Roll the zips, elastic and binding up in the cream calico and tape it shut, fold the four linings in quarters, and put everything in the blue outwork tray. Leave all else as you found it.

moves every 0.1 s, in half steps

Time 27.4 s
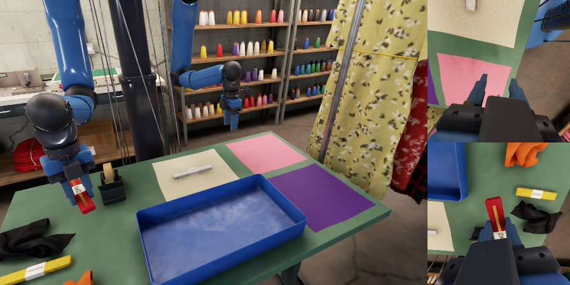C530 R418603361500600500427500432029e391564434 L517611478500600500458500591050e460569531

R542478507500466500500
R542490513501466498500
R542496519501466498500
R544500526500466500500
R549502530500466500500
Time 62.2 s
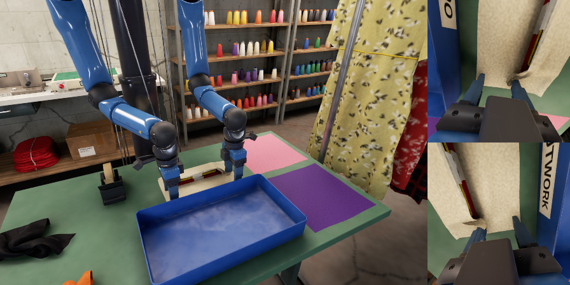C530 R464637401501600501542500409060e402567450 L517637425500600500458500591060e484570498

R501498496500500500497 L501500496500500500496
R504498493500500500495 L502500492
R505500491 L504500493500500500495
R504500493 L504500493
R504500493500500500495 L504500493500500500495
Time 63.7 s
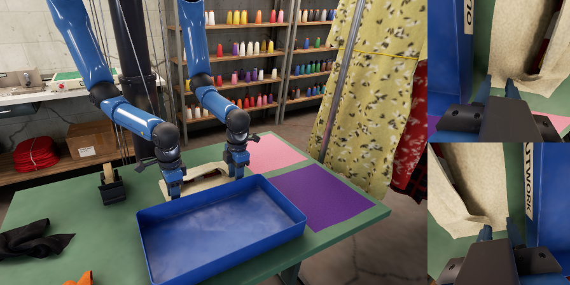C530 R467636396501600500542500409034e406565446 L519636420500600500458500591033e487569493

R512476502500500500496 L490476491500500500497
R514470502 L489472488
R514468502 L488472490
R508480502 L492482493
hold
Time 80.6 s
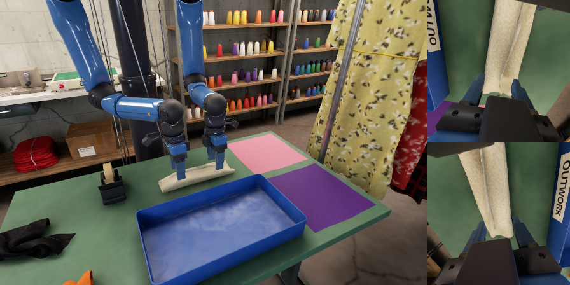C530 R468627418501600500543500410060e398570458 L501628433500600500458500591060e478572510

R512514516 L479512500
R511512518 L478510504
R507508517 L483506507
R502504515 L489504509
R495502515 L492502512
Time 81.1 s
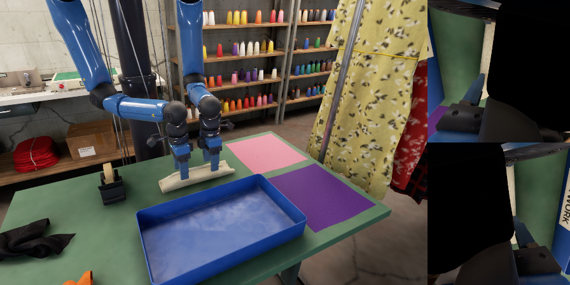C530 R470630422501600500543500410060e399570459 L496630434500600500458500591060e477572512

R493500515 L491500514
R493500515 L493500515
R491500516 L493500515
R491500516 L493500517
R493500515 L491500516
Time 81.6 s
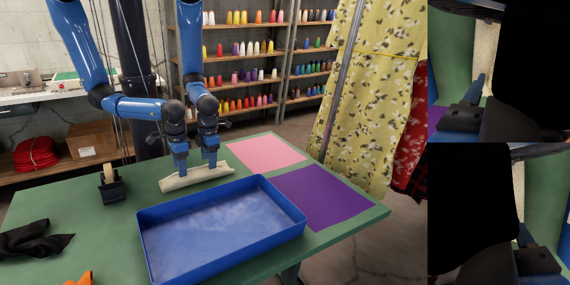C530 R468630427501600500543500410060e396571461 L494630439500600500458500591060e476572517

R493500515 L491500516
R493500517 L493500515
R493500515 L494500513
R494502513 L493502515
R494504513 L493504515
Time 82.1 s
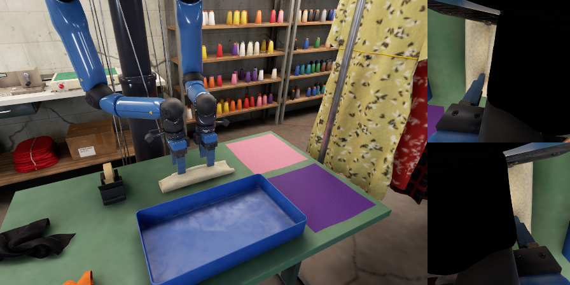C530 R466631431501600500543500410060e393571463 L492631443500600500458500591060e475572521

R494506513 L494506513
R494506513 L495506511
R494506513 L495506511
R495504511 L494504513
R495504511 L496504513
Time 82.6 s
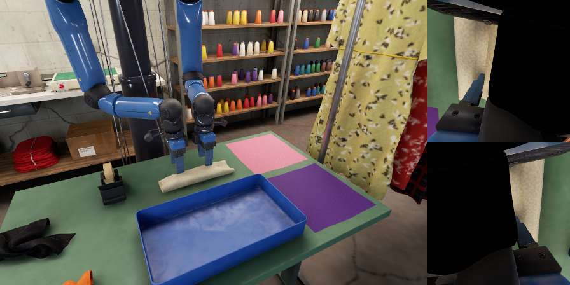C530 R465632434501600500543500410060e390572465 L491632446500600500458500591060e475572524

R492504512 L496504511
R493502510 L496502511
R494500506 L499500510
R494496505 L502496507
R493490502 L503490505
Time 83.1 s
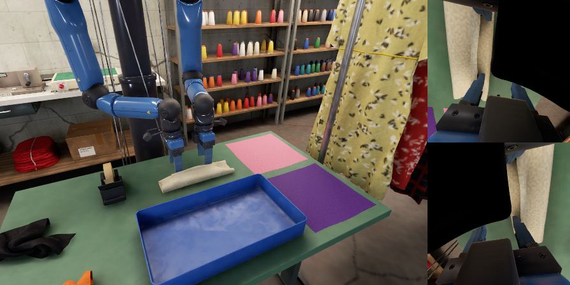C530 R463632436501600500543500409060e388572466 L490632449500600500458500591060e474572527

R492482500 L505482506
R490474497 L508476507
R489468496 L510470507
R489466495 L511470505
R493478496 L505480504
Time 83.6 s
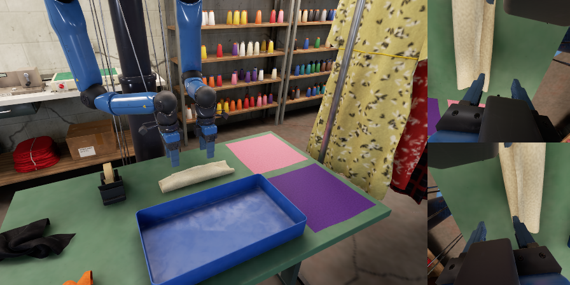C530 R460625435501600500543500410060e386572466 L492626450499600500458500591060e474571528

L502492501
R500500500
hold
hold
R500494500 L500502500
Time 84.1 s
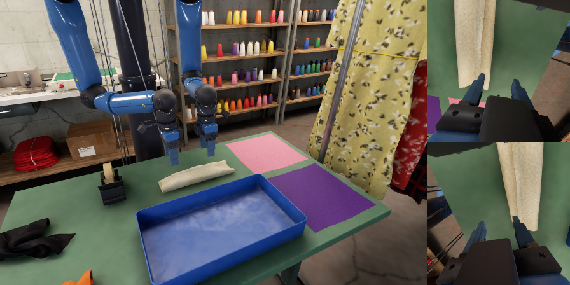C530 R460624435501600500543500410060e386572466 L493625450500600500458500591060e474571528

R500486500e502488499 Le499488502
R500480500e502476499 Le499476502
R500474500e500470500 Le499468502
R499468502e500466500 Le499466502
R500464500e500464500 Le500464500
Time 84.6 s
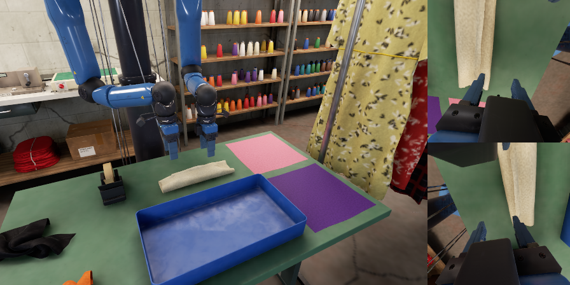C530 R460617435501600500543500410060e386566466 L493625450500600500458500591060e473565528

R500464500e502462499 Le500462500
R500464500e502464499 Le501464498
R500466500e500466500 Le501466498
R500472500e500472500 Le501472498
R500478500e500478500 L500498500e501478498
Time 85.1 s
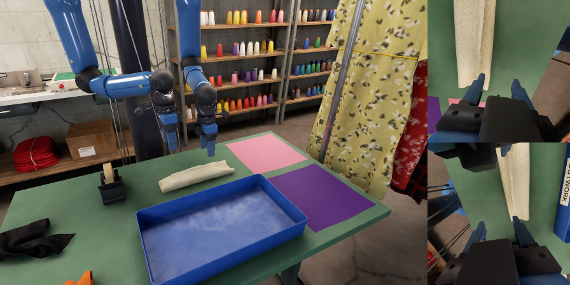C530 R460608435501600500543500410060e386556466 L493625450500600500458500591060e474556527

R500486500e500486500 Le500486500
hold
R500498500
hold
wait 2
R487488473503500503500
